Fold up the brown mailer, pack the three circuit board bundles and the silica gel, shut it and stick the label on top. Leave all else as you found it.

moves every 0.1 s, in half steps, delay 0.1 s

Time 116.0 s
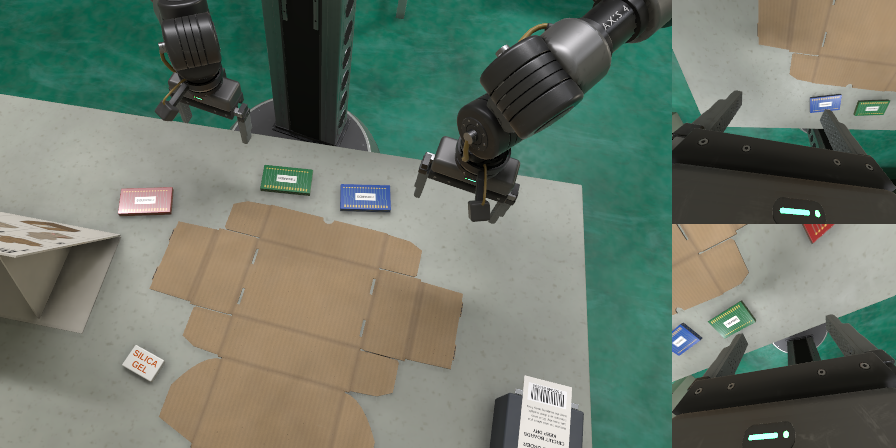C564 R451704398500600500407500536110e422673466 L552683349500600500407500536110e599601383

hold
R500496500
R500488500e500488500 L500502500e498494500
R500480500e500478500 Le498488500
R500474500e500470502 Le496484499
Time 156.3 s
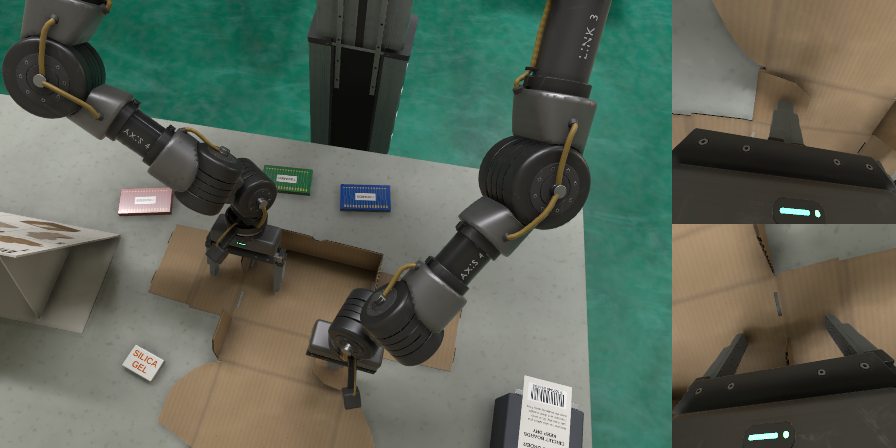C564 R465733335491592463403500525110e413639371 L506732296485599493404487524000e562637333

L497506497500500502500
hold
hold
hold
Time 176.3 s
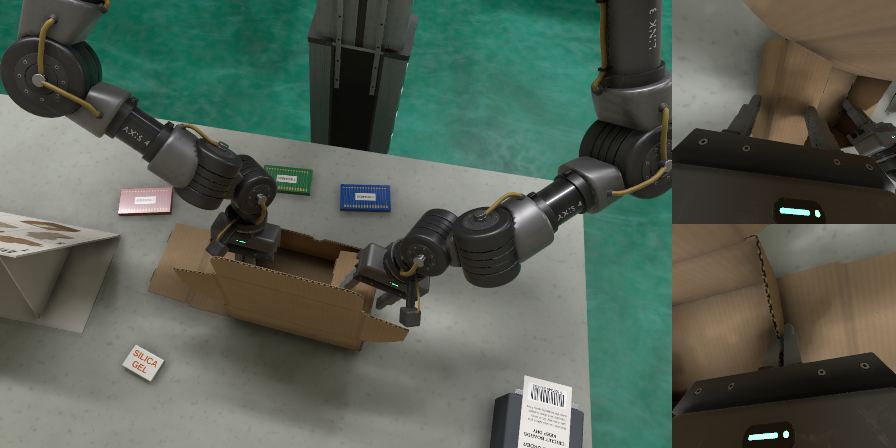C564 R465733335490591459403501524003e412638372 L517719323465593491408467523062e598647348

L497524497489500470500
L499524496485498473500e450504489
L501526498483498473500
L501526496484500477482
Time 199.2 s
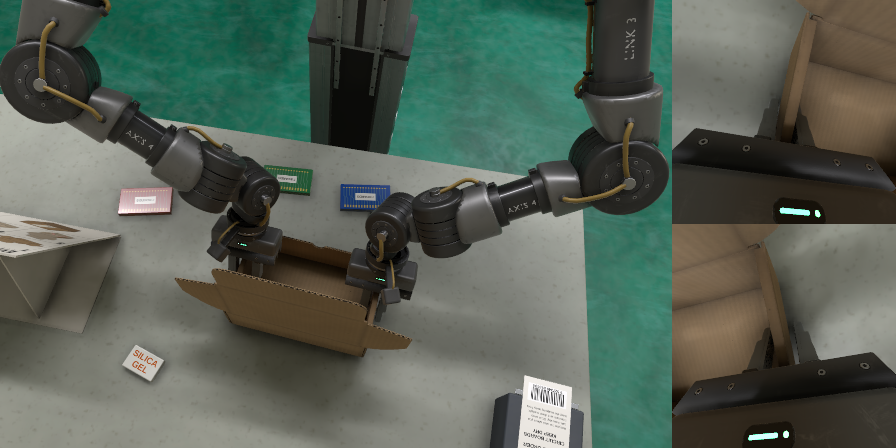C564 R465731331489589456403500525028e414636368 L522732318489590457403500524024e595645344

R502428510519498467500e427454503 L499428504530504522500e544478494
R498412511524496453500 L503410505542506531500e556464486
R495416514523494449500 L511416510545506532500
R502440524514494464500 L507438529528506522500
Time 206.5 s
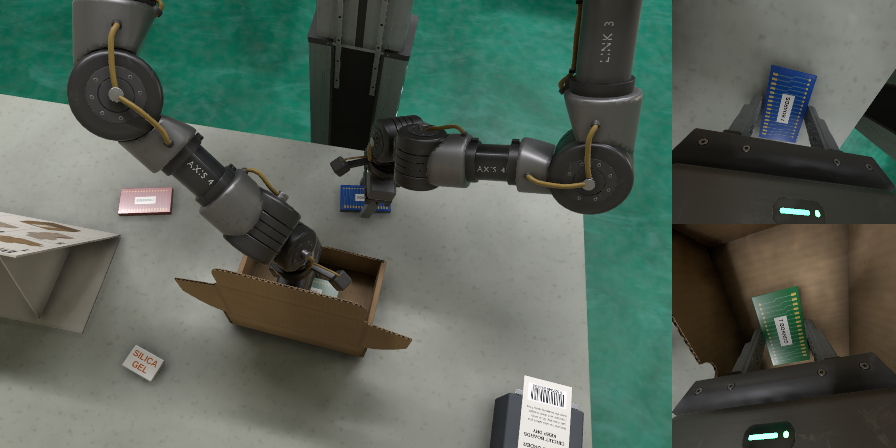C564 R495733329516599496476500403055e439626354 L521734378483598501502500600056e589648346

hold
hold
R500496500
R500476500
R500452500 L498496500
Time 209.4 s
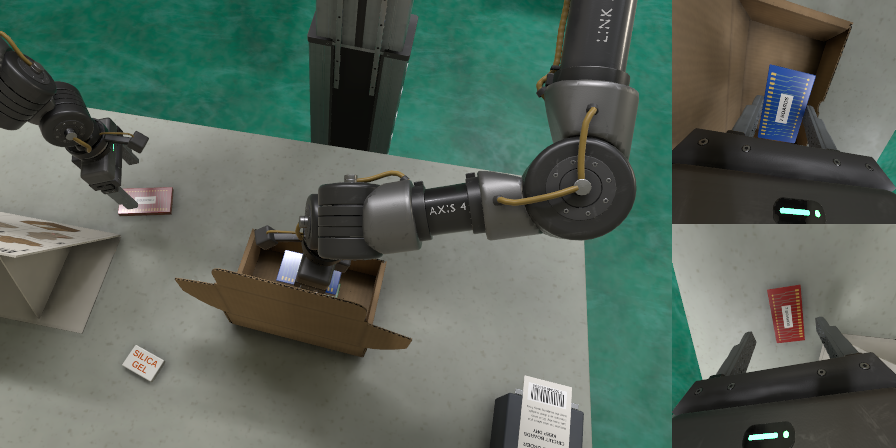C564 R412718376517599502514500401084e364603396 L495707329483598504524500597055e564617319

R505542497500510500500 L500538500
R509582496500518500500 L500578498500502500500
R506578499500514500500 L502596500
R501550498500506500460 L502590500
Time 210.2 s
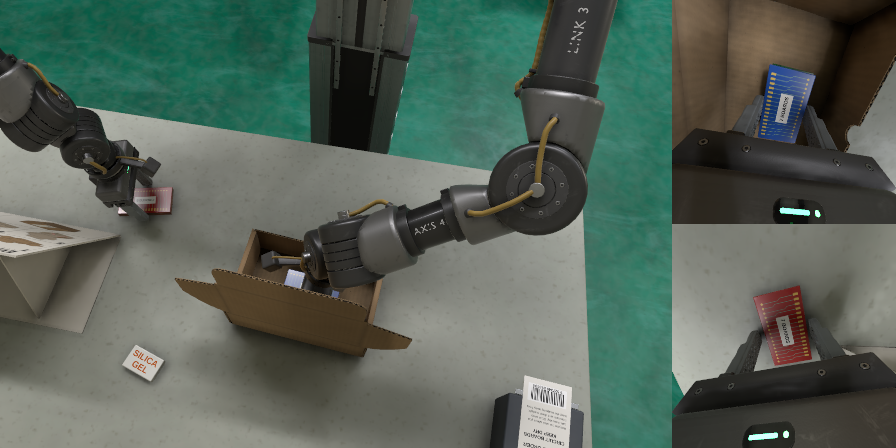C564 R414734376517599501505500400056e370615394 L495730329483598505525499597055e560629328

hold
hold
L500500500
R500494500
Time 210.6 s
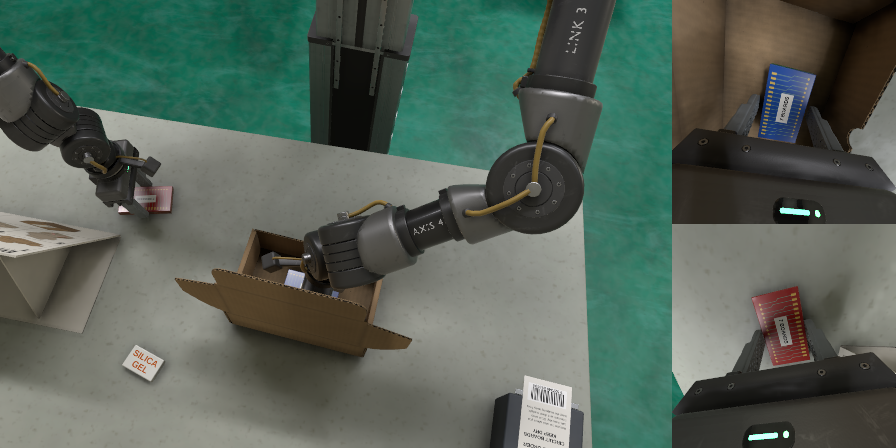C564 R414734376517599501505500400055e370615395 L496730329483598505525500597066e560629328

R500462500e486470501
R503424497e473446507 L500496500
R511398493500504500500e469436507 L500476500
R526390488500508500500e477440499 L502452500
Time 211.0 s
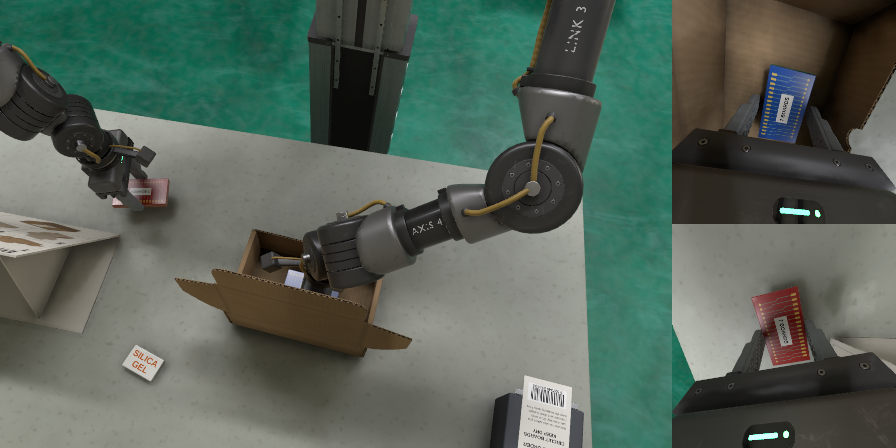C564 R414723375517599501504500400055e367609395 L495729329483598505525499597066e560629328

R558414468500510500500e504464464 L502430500500500502500
R589448450502512500500e536494426 L506420499501500504492
R606476437502512500500e559514404 L529414491502500508500
R612492434500510500500e575522400 L557414480505500513500e597450468
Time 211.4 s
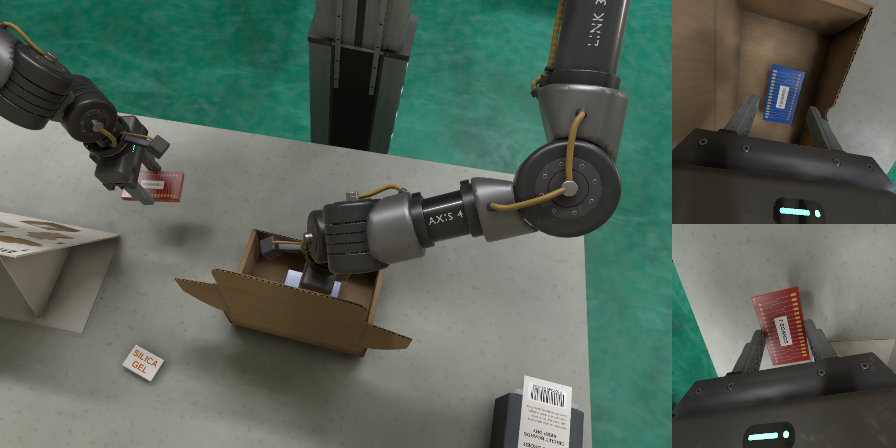C564 R428707368517598499496500400055e367601388 L496714329481598504525500597066e564623323

R614498434500510500500e584524404 L584430474506500517500e627454480
R612498436500512500500e592522410 L600448472506500517500
R613498438500512500500e596520419 L608458472506500517500
R611496438498512500500e600516427 L609460468504500518500
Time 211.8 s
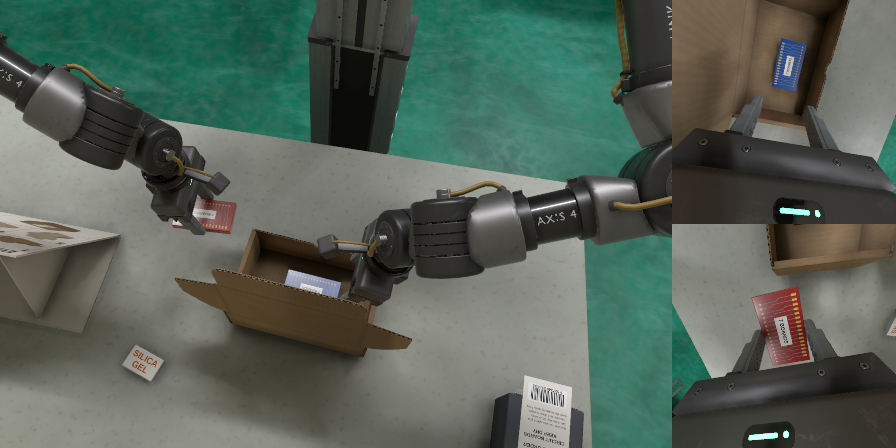C564 R452707353517599498488500401055e385606367 L515700323470595508525500597058e590613319

R610498436498512500500e604516436 L607460466504500518500
R610498435500510500500e608512443 L606462468506500515500
R610498436500510500500e610510451 L590468474505500511500
R609498439500510498500e609508459 L570476481
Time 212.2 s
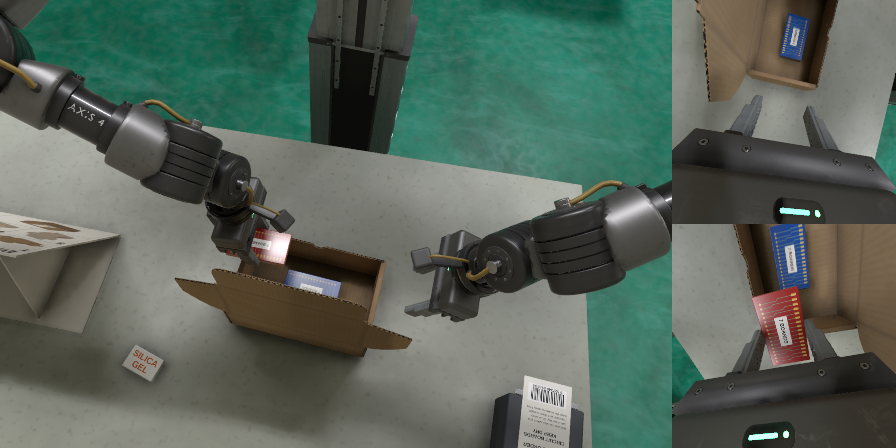C564 R480707338516599497478500402055e414610351 L540690316458590511524500597058e622603328

R591500449 L536486489500500502500
R566498459498502500500 L509494496
R534498479
R511498493
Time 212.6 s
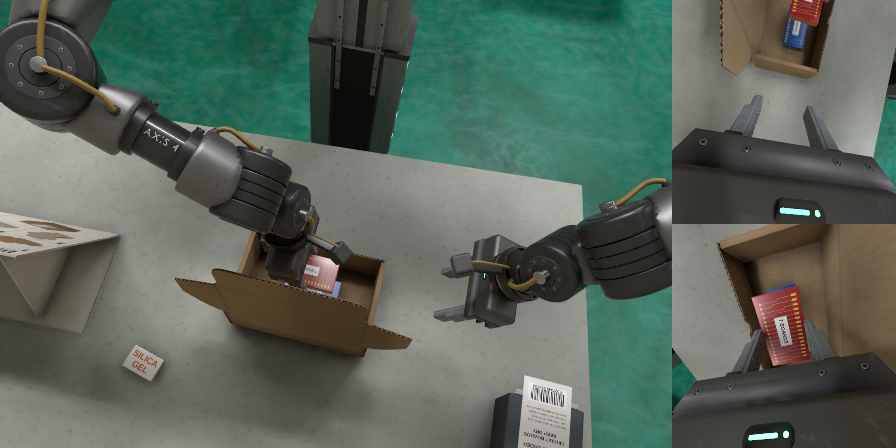C564 R495706329516599496476500403055e431611346 L545689314457590511524500597058e626601330

hold
hold
R498534500
R498568500
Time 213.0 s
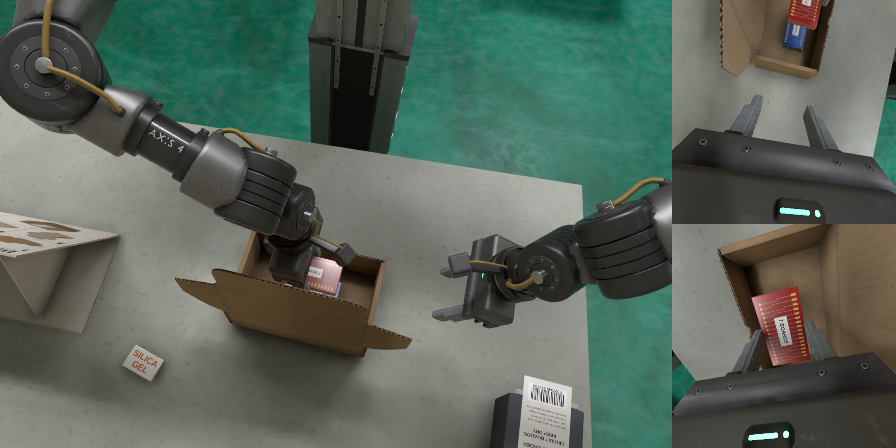C564 R495707329517599495476500403055e431611346 L545688314457590511524500597058e626601330

R499582502
R498576500
R497558503e518528514
R499534502500500500515 L500500502
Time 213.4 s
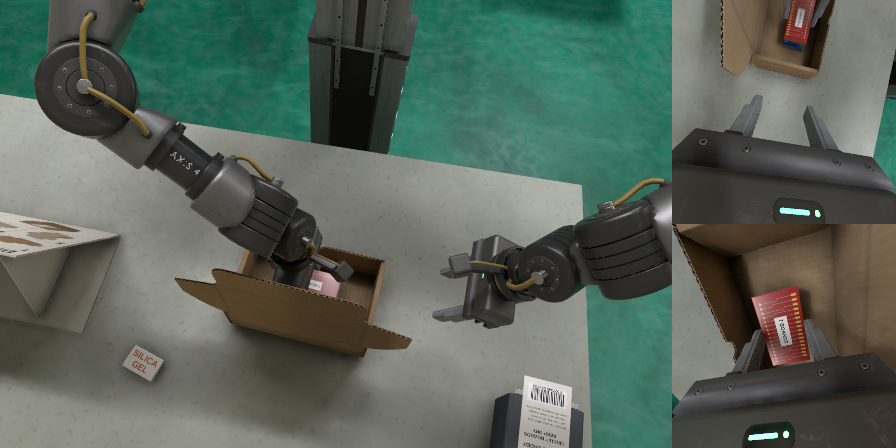C564 R495724329516599496476500403055e435621351 L545689314457590511524500597058e626601330

R500516500500500500513
hold
hold
R498494500
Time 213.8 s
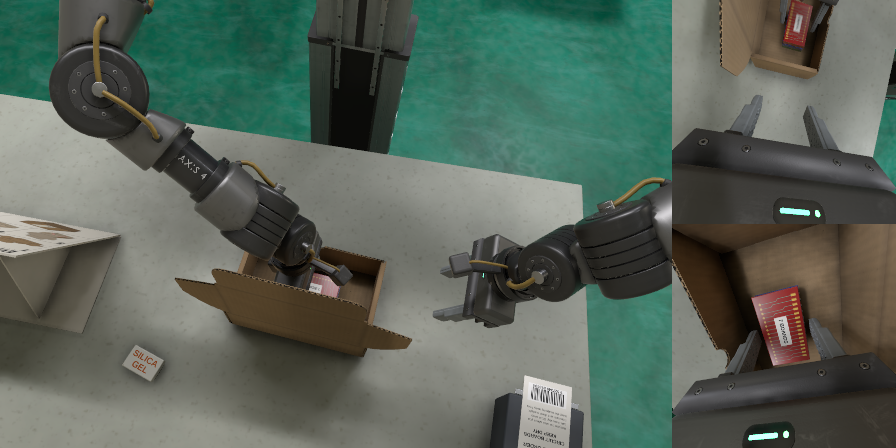C564 R495727329516599496476500403068e437623352 L545689315457590511524500597058e626601330

R498474500
R500452500
R499430502
R487418505500504500500
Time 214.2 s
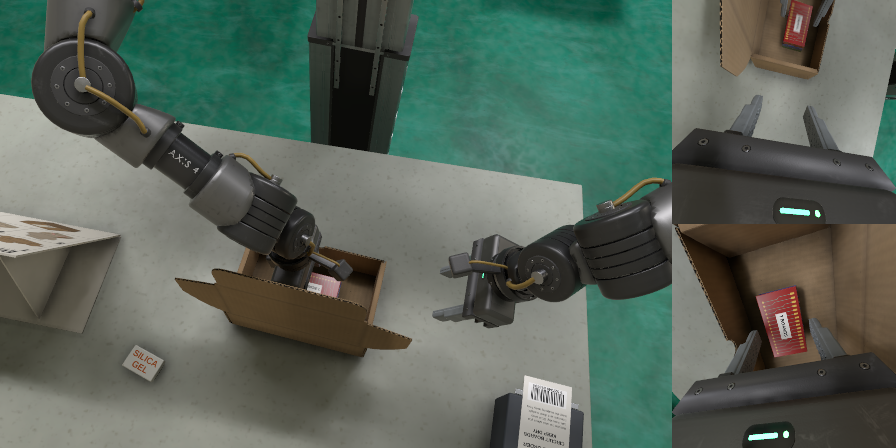C564 R495720329516599496475500403068e435620350 L545689314457590511524500597058e626601330

R445432511498524499500e421462498
R402454521497546497520e386476521
R376478530497558497500
R367492530495564497500
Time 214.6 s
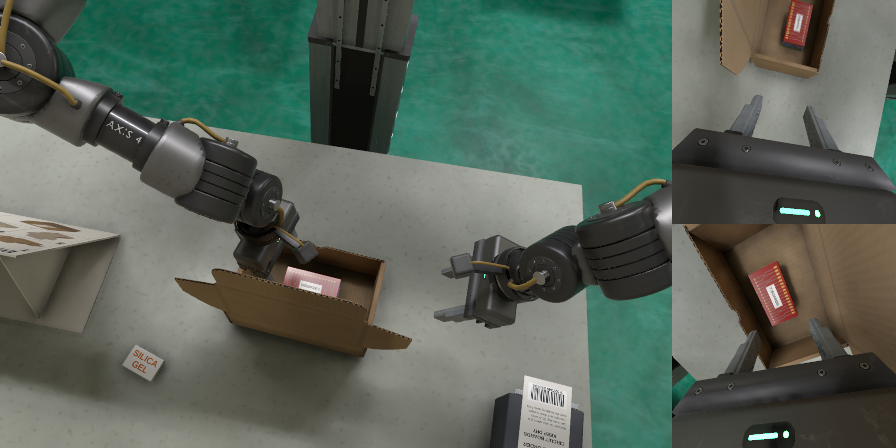C564 R481707332516598490454498411077e418612350 L545689314457590511524500597058e626601330

R366500532495568497500
R367502530495568497500e389498578
R368502517495568497500e401490577
R372500500495566497500e418486571
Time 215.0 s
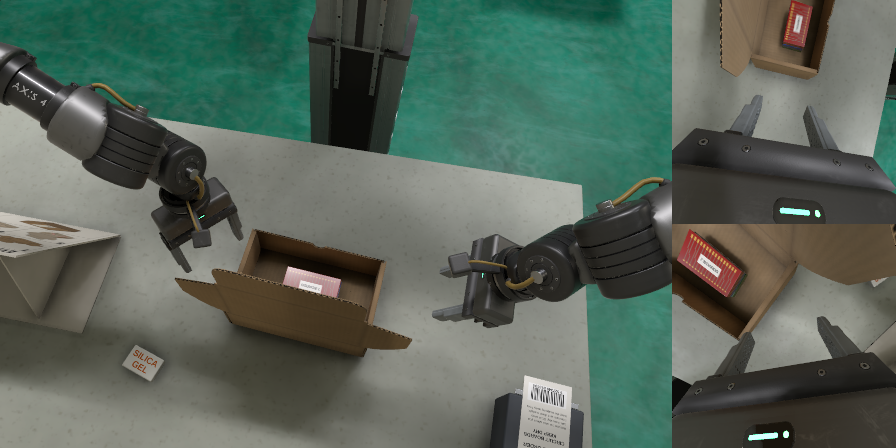C564 R452706338510597479417497445088e392613365 L545689315457590511524500597058e626601330

R383500460495566497500
R400500419493566498500
R423500393494566499500
R440502381496566499500e537500458
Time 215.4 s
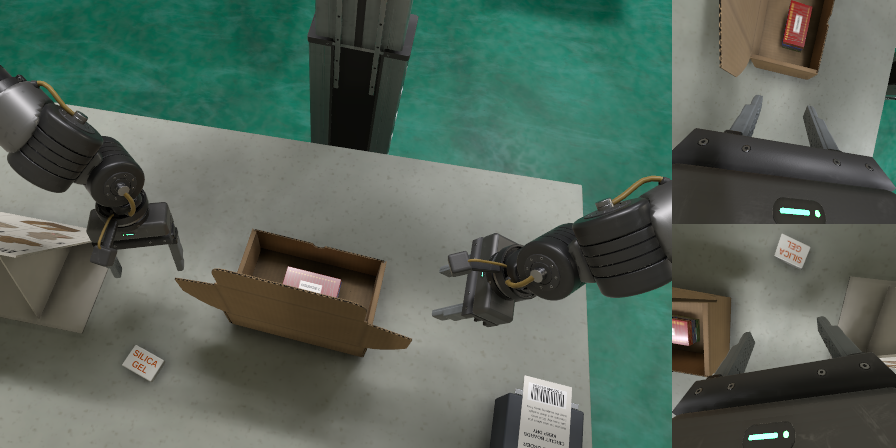C564 R426706323498596472400498499088e381611374 L545688315457590511524500597058e626601330

R462512377495564497500e561510444
R475526380494558499500e579524442
R487548419496534501500e576534457
R493560452498512500500e562534475
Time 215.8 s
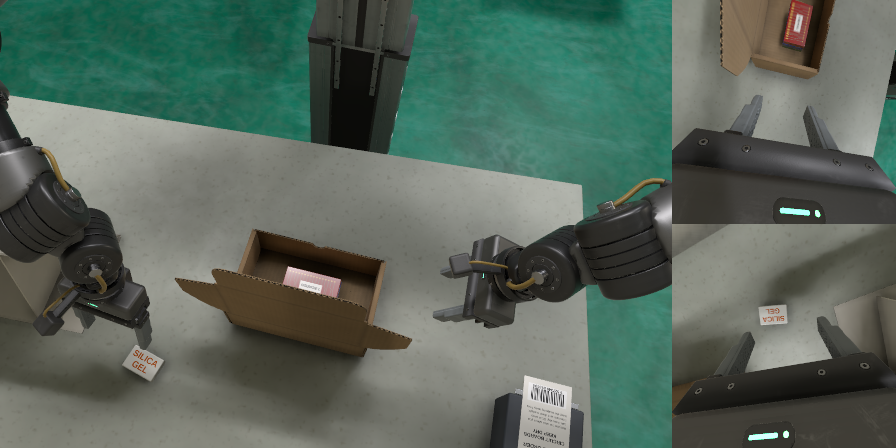C564 R420711301489595472407500536088e392613365 L545689314457590511524500597058e626601330

R497542480
hold
hold
R502500501
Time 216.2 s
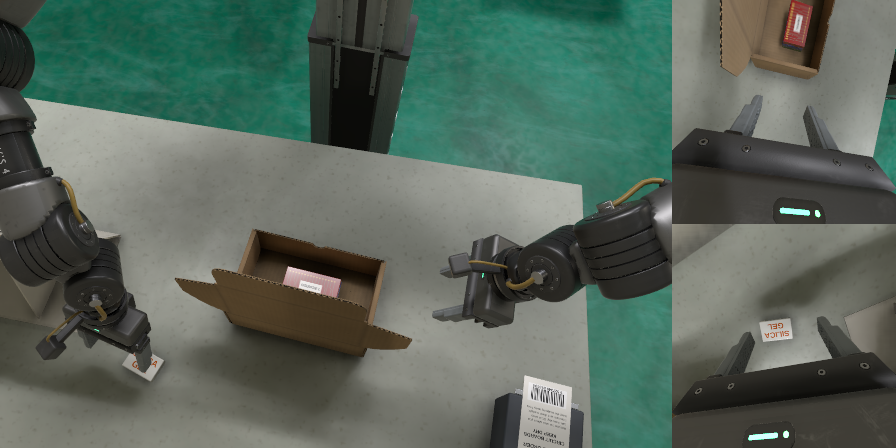C564 R419718297488595472407500538088e400617362 L545689315457590511524500597058e626601330

hold
hold
R502500500
R502502501
hold
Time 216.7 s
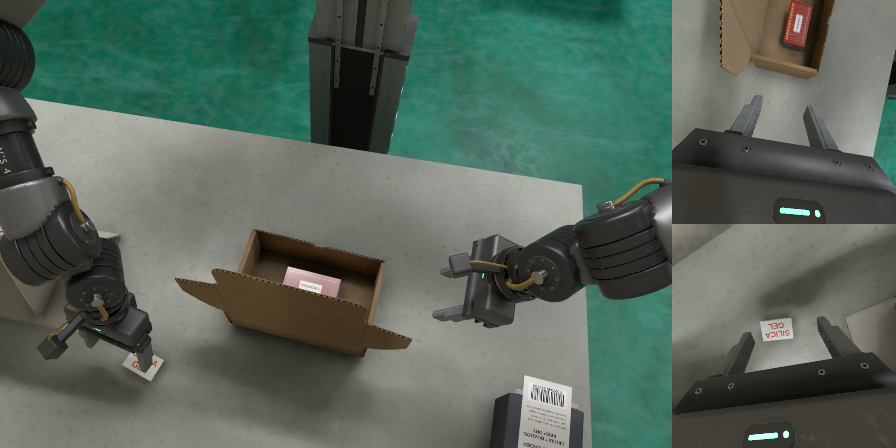C564 R420718297488595472407500538088e400618362 L545689314457590511524500597058e626601330

R500500500
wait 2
R505516497
R511534495
R516550496
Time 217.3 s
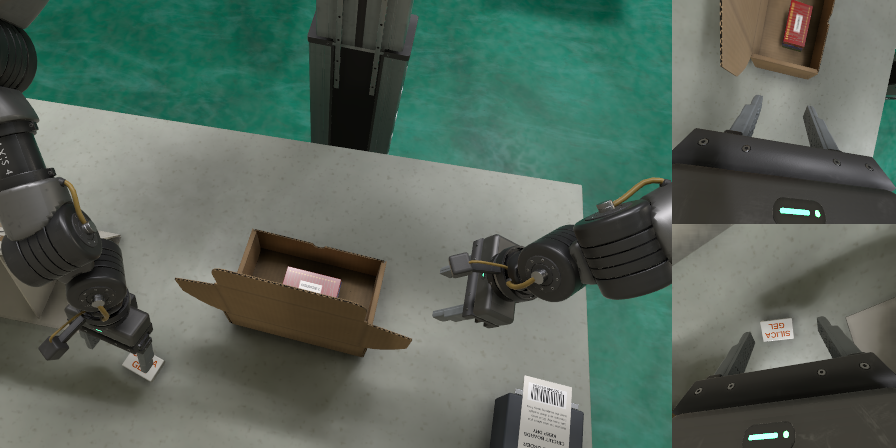C564 R420721297488595472407500538088e404620362 L545689315457590511524500597058e626601330

R515554494
R514552497
R510542498500500500461
R504522501
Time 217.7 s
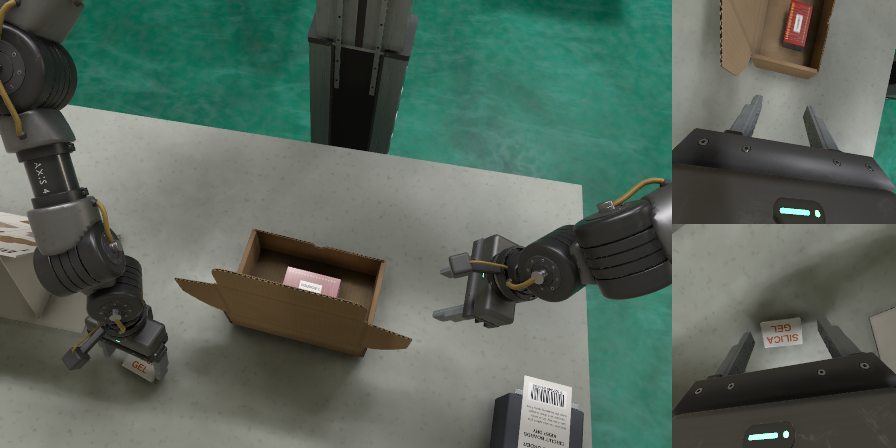C564 R423732296488595472407500538088e414627361 L545689314457590511524500597058e626601330

R500506500
hold
hold
hold
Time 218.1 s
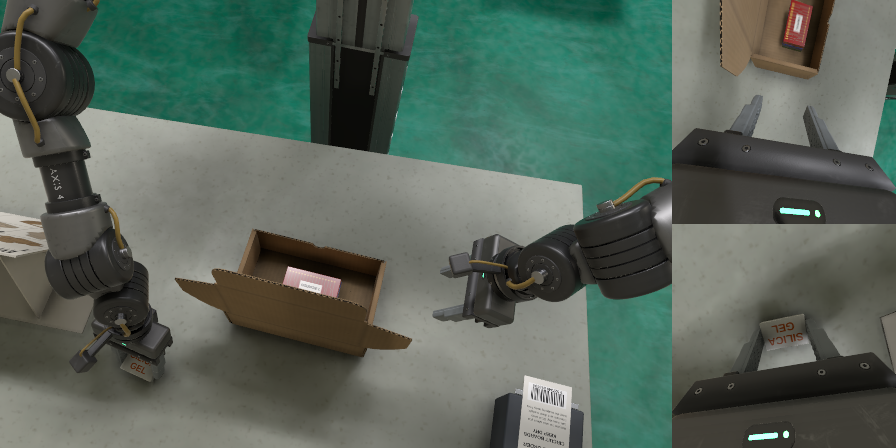C564 R424733296488595472407500538059e415628361 L545689315457590511524500597058e626601330

R500494502
R500464502
R500428500500498500500e442454498
R499400504500482500500e420430501
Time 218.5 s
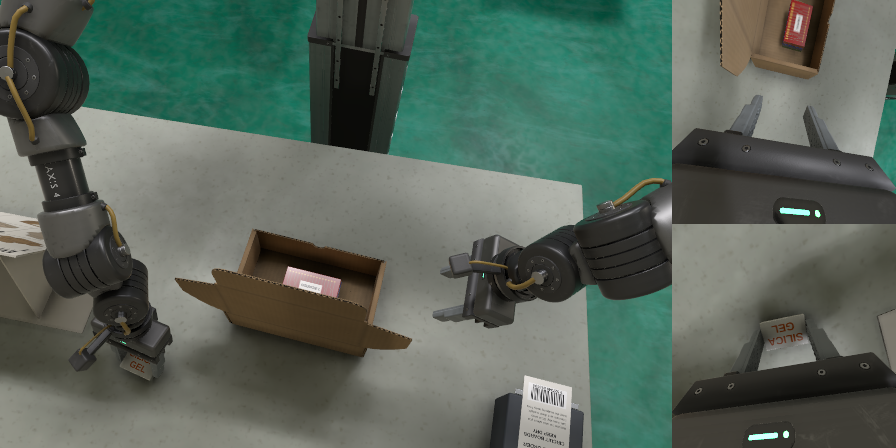C564 R424728296488595472407500538059e408623361 L545689314457590511524500597058e626601330

R500390518500462500500
R501412555502450500500
R504444592502444500500
R515474614501440498500e415470564
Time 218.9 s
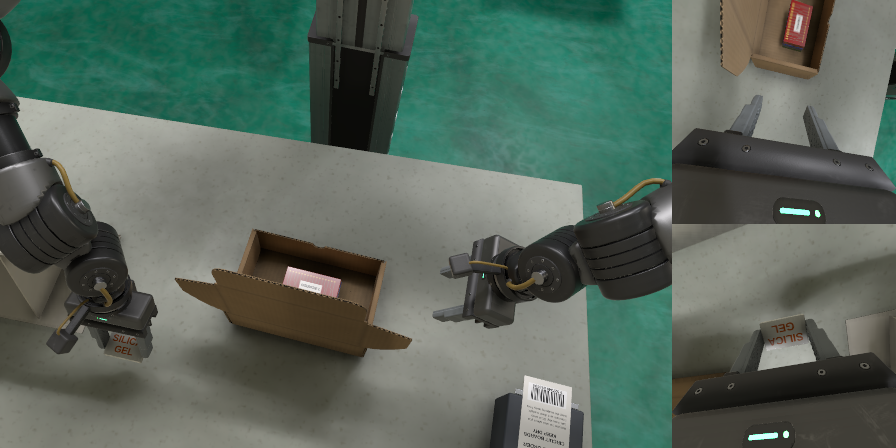C564 R424709304496595469400499510059e387610368 L545689314457590511524500597058e626601330

R530492618501438498500e436484559
R549500618500438500500e454494548
R567500609500438500500e475500531
R591500581502440500500e504508499
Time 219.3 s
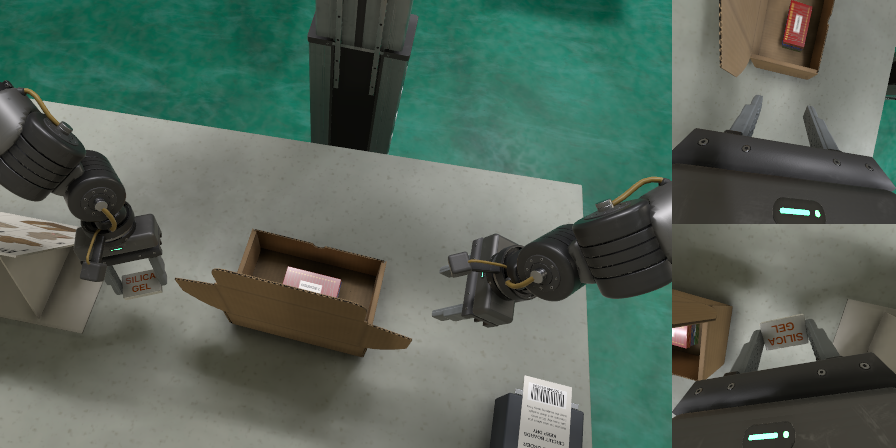C564 R431707329510595471406499465059e377608377 L545689315457590511524500597058e626601330

R611500549502440500500e533512467
R621502514502440500500e560512440
R626500486500440500500e577510428
R623500474500442500500e591506425
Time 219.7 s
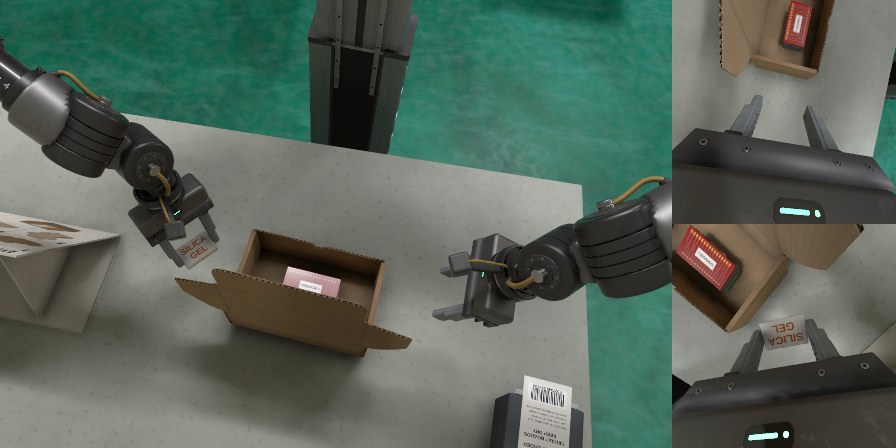C564 R455707337522595479431500428059e389611367 L545689315457590511524500597058e626601330

R625498472500440500500e601500424
R621498475500444500500e607498431
R618498476500452500500e609498441
R602498478500470500500e597502458
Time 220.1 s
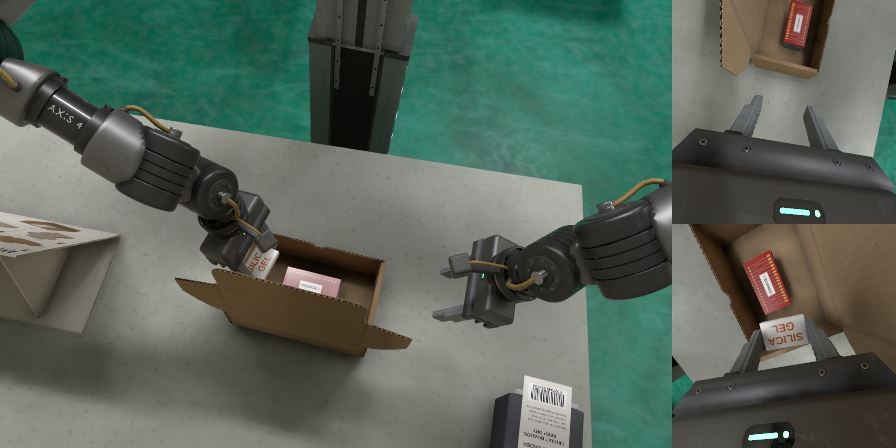C564 R479707332528595489463500407059e406611355 L545689314457590511524500597058e626601330

R578498481e574504474
R543498490
hold
hold
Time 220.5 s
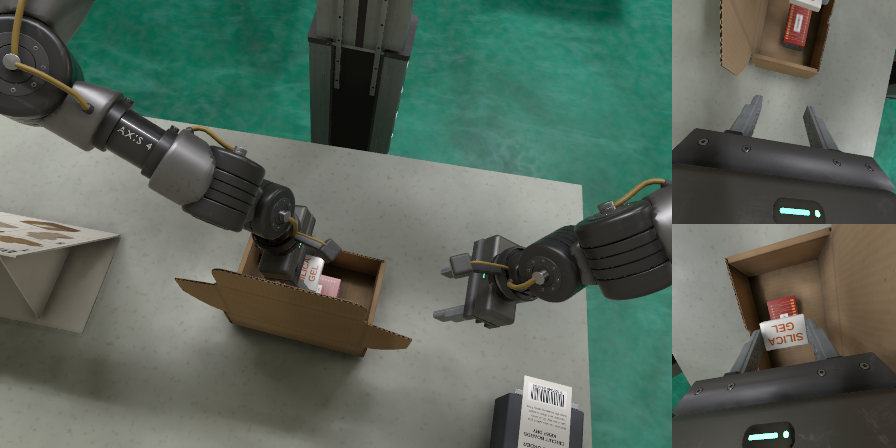C564 R496706329529595493476500403059e422611349 L545689314457590511524500597058e626601330

hold
hold
hold
R500528500
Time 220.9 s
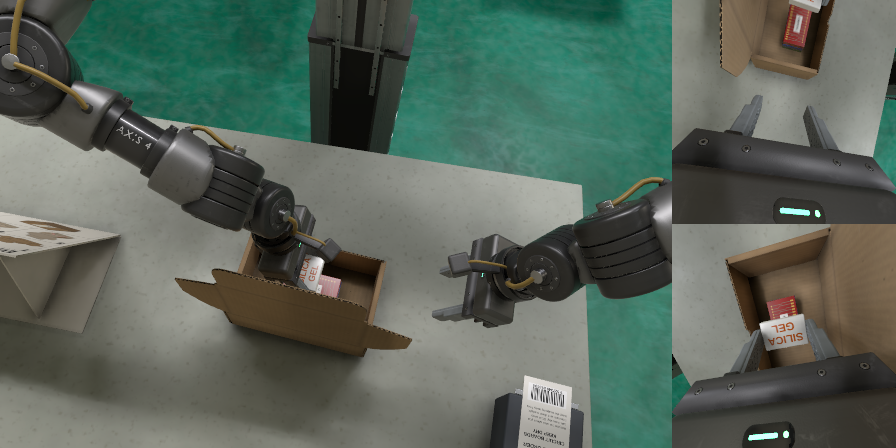C564 R496706329530595492476500403059e422611349 L545689314457590511524500597058e626601330

R500556500
R498568500
R498564500
R498550500
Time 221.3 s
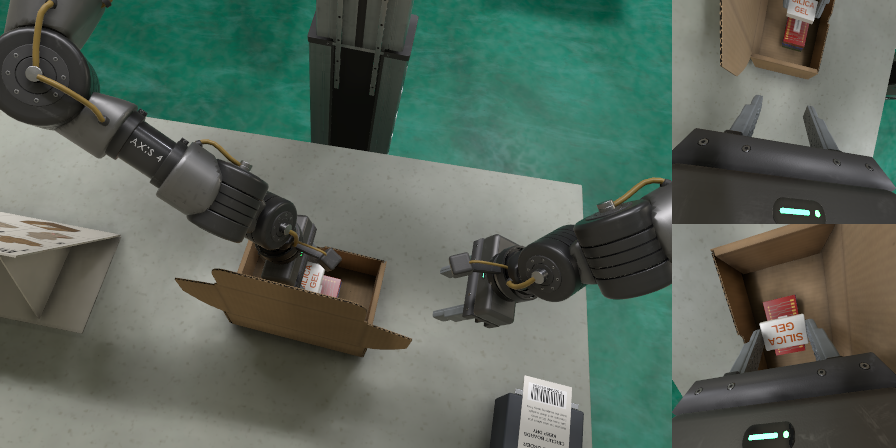C564 R496716329530595493476500403059e425618351 L545689314457590511524500597058e626601330

R500532500500500500515
R500514500500500500514
R500504502
hold
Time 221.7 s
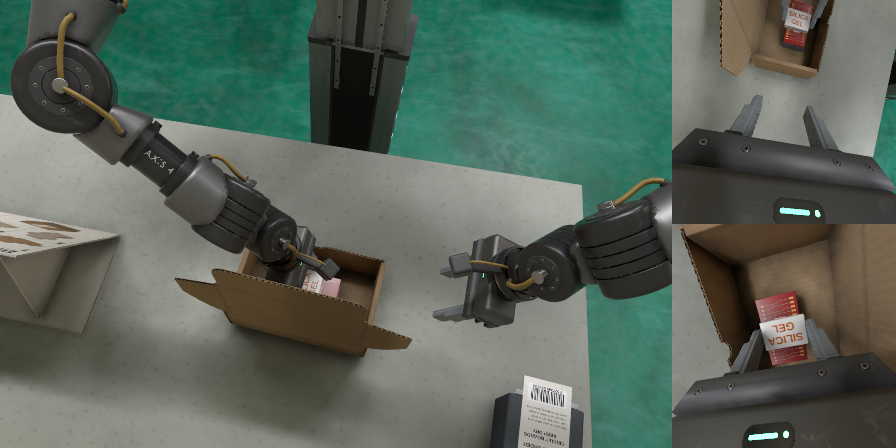C564 R496724329530595493476500403066e427623353 L545689314457590511524500597058e626601330

R500496500
R500476500e492480492
R498452500e482466486
R496434501e474458486
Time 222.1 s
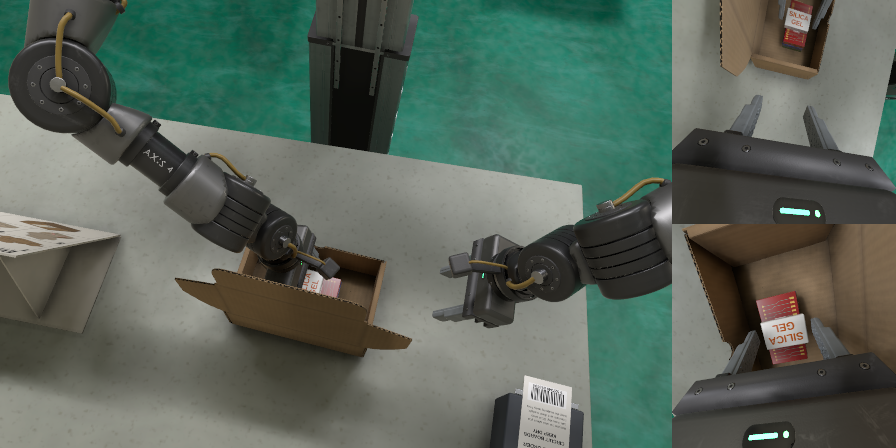C564 R496720329530595493476500403073e425619352 L545689314457590511524500597058e626601330

R488428503500500498485e464456488
R459430508499500494500e433456502
R426440518498500492500e402458520
R404450521498500492500
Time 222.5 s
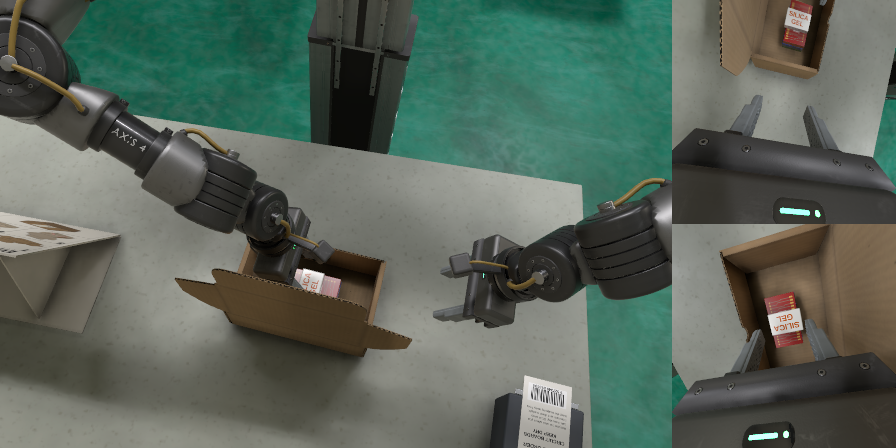C564 R492707329531595492476500403058e417612351 L545689314457590511524500597058e626601330

R396460523500500492500
R396464523500500490500
R399464524498500490500
R399464524498498492500e405462568
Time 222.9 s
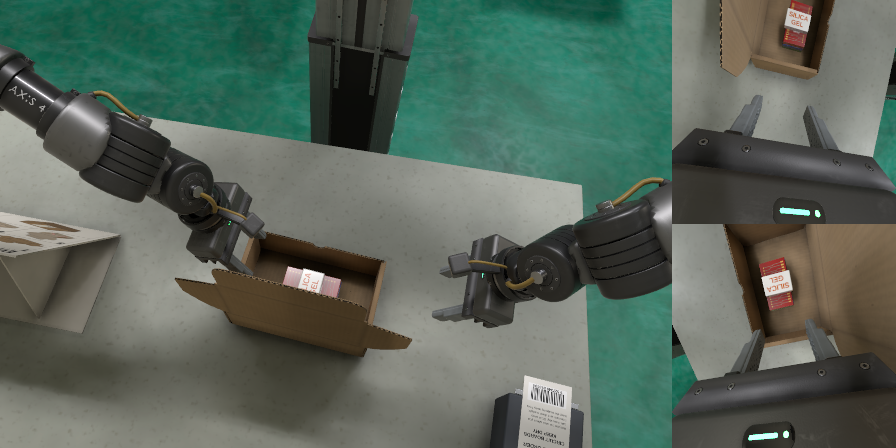C564 R470698334537592491475500403058e393604360 L545689314457590511524500597058e626601330

R401464524498498492500e416460570
R414470521499500494500e433466563
R433478514
R465488506
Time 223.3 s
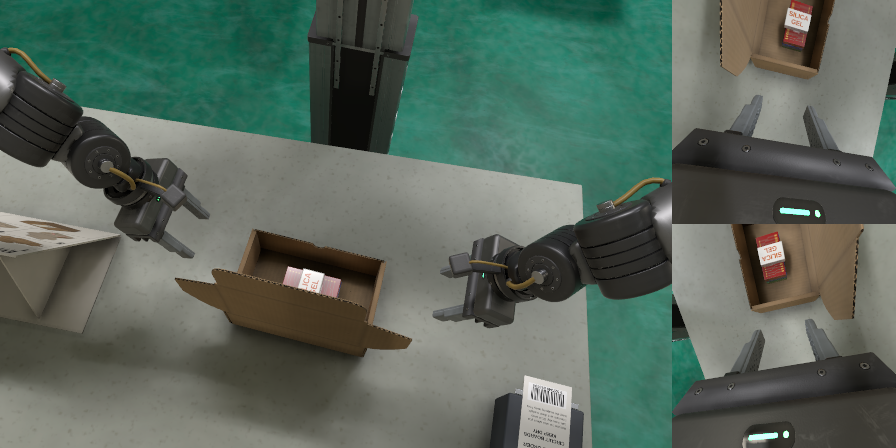C564 R449690339542590489476500403058e375597375 L545689315457590511524500597058e626601330

hold
hold
hold
R493500481500500498504 L488468482501500504494
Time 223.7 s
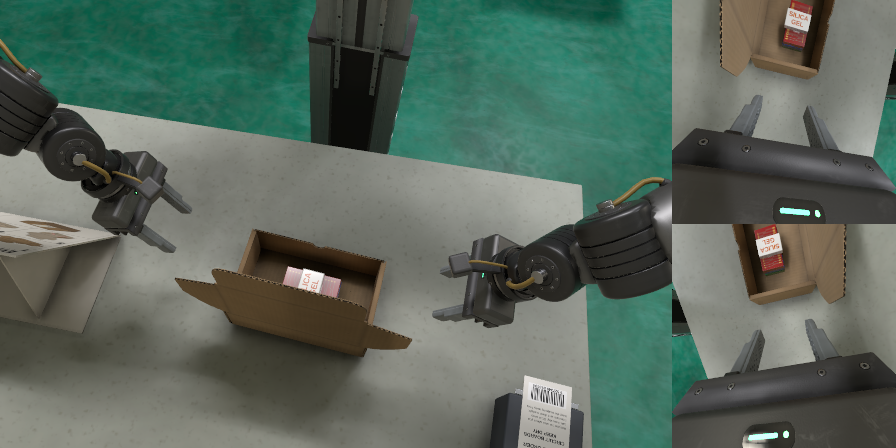C564 R445688339542590489476500403058e372595378 L545689314457590511524500597058e626601330

R487498462499500496500 L475436463502500508500
R483498446499500496500 L468428452502500508500
R481498437499500496500 L463434447502500510500
R480498433499500496500 L453454441502500510500
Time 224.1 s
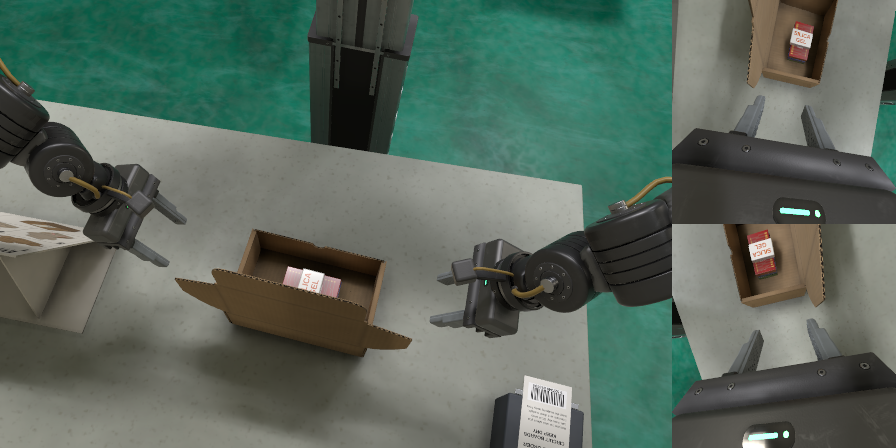C564 R442688330544589489476500403062e374594375 L540676307453587512524500597052e623595326

R480496433499500496500e520492473 L445480443505500511500
R480496435499500496500e523490468 L435522470507500521500
R482498434499502496500 L430556500508500533494
R493504436499502496500 L434568518508500535500
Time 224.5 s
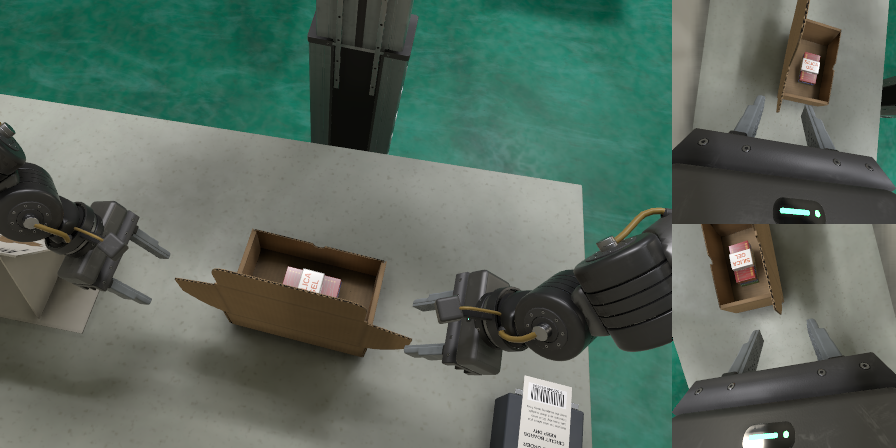C564 R438688317547588489476500403062e377593370 L529674297444582515524499597052e616598322

R507508437497500497500 L441560518506500534488
R528520454497500497500 L450546516504498524500
R545530473499500496500 L462536513503498514460
R546530487 L477520508
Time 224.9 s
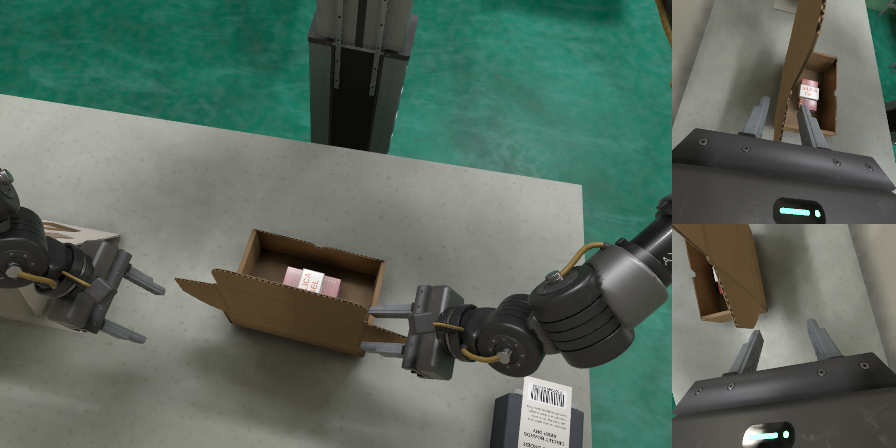C564 R440690305550586488476500403062e385596363 L516687301428566519525500597040e610613325

R537522493500502498500
R520510497498502499500
R510502506 L502500501
R509500531499500496500
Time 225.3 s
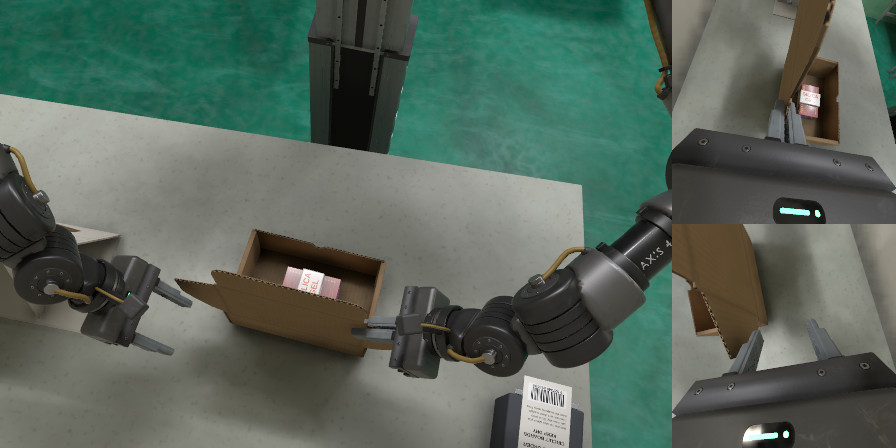C564 R448695303551585487475500403062e390601361 L513689301426564519524500597002e608615325

R517500552498500492500
R529500553497500486500
R541498544496500482500
R552498529495498481500e491522521
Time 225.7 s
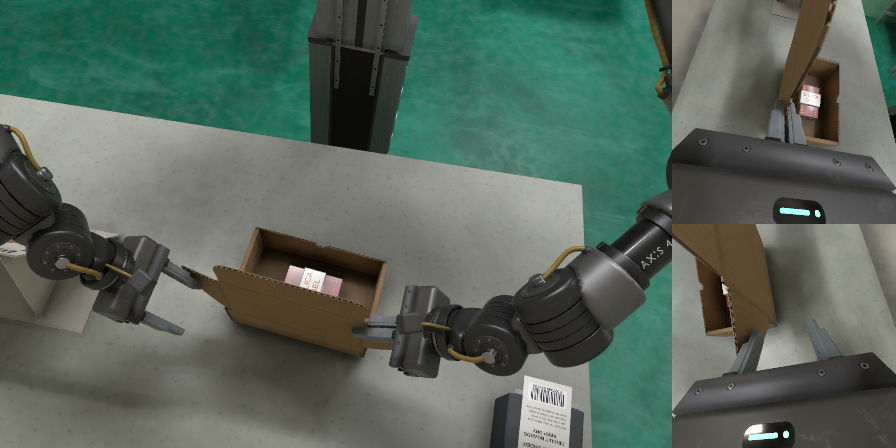C564 R452695311556582486475500403061e385604366 L513689302426564519525500597002e608615325

R560500517495498479500e501526514
R564500509494500477500e509534510
R562500508495502479488
R555498497494500483500
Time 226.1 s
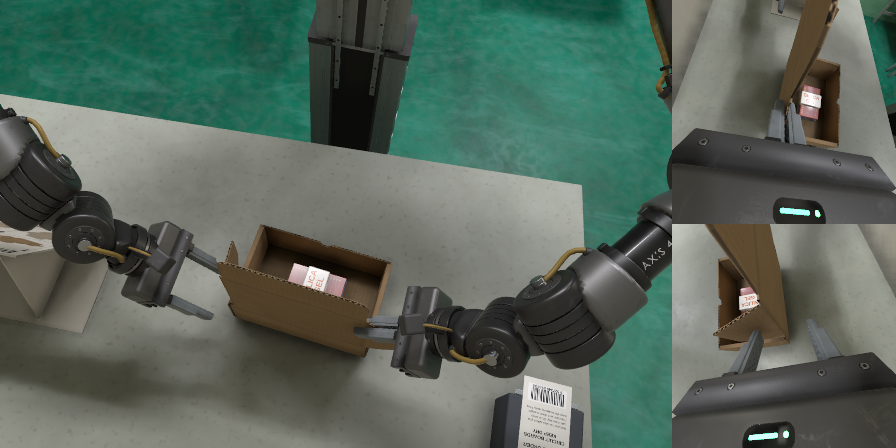C564 R462695316567572484476501403062e384609370 L514689302426564520526499597002e608615325

R542498486495500487466
R524500488498500490500
R509500496499502496467
R499500494
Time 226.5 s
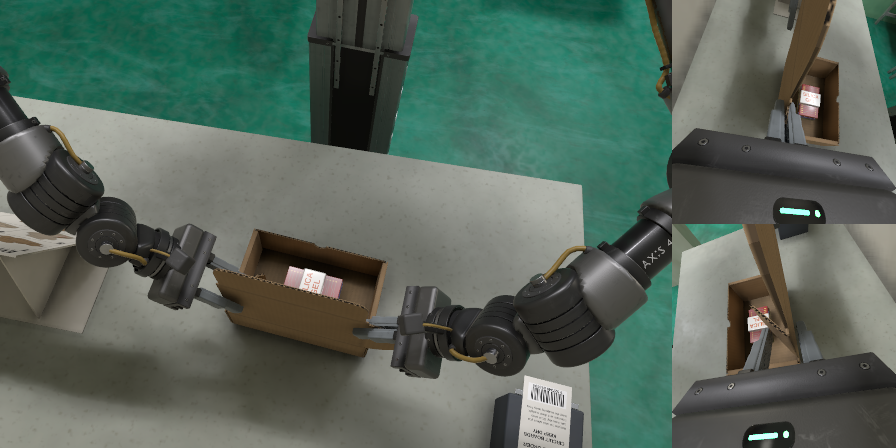C564 R472695315574564482476500403028e388614370 L514689301426564519524500597002e608615325

R498500490500500500485
R497500488
R497500488
R498500490
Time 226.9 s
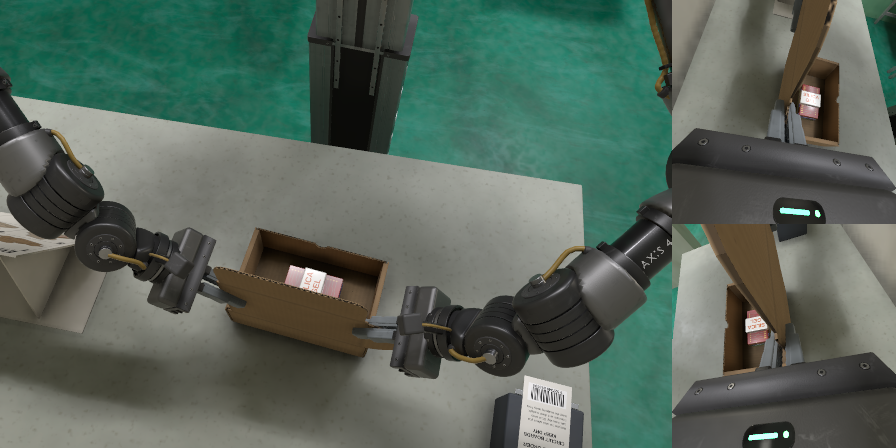C564 R471695314574564482476500403007e388614369 L513689301426564519524500597002e608615325

hold
hold
hold
L499500502500500502528
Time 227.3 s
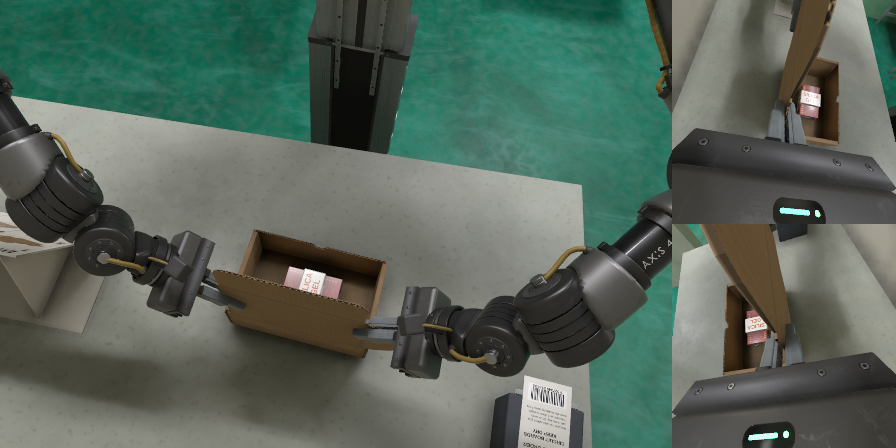C564 R471695313575564483477500403006e389614369 L513689301426564519524500597002e608615325

hold
hold
L500500500500500500500
hold
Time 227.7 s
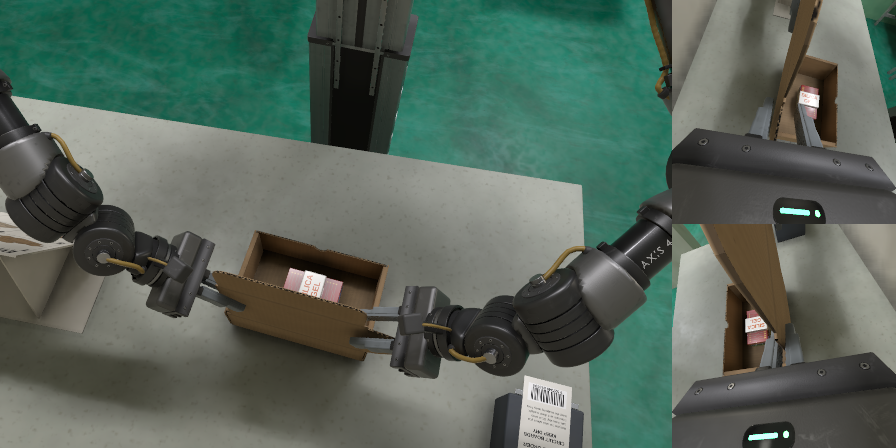C564 R471695312574564482476500403006e389614369 L513689301426564519524500597030e608616326

hold
L519482495499500494515
L554452483496500482500e536442489
L577436469492500475532e541420484
L581438462493502471500
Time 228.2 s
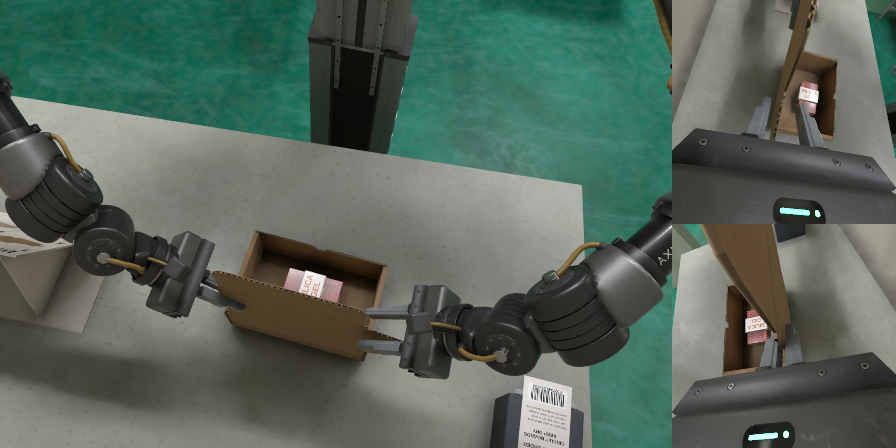C564 R471695312574564482476500403006e389614369 L518685300429569518524500597043e611610325

L557468447493502471500
L518514422494500477500
L485556430496500482500
L470586468497500488500
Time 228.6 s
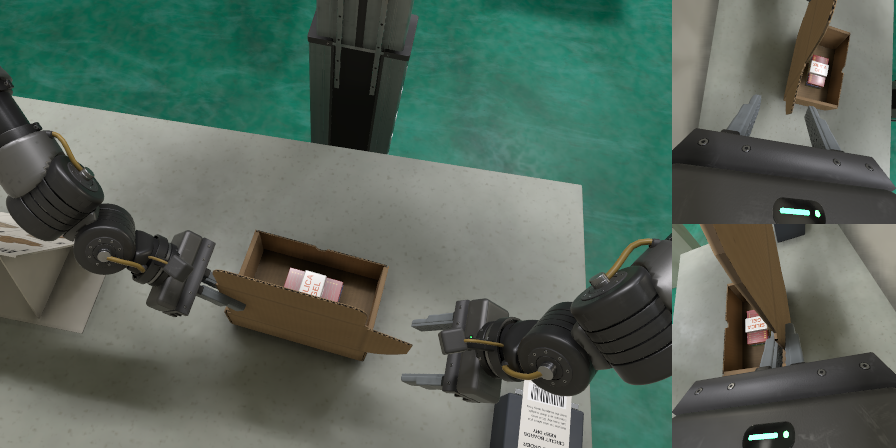C564 R471695313574564481475500403006e389614369 L530678288444581514524500597062e610598320

L476582512499500496500
L495554547501500504500
L502526559502500510500
L494522567503500514500
